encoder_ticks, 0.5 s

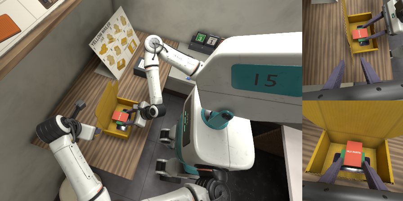R joints 105 15 -115 129 -126 84 125, 427 -58 54, 62 -5 -78, -7 -100 0, 65. L joints 101 24 -79 68 -73 97 -46, 538 86 223, -4 -29 -96, -100 8 1, 50. Torso joints 340. Base. Camera 309 239 874, 0 -47 -88, -98 -16 9
3246,2222,739,3517,619,3008,3466,65,3199,2323,1152,2823,1221,3155,1526,50,340,0,0,2048

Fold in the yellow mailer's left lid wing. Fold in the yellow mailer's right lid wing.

3385,2352,834,3535,837,2948,3125,50,3199,2322,1152,2822,1221,3155,1526,50,340,0,0,2048
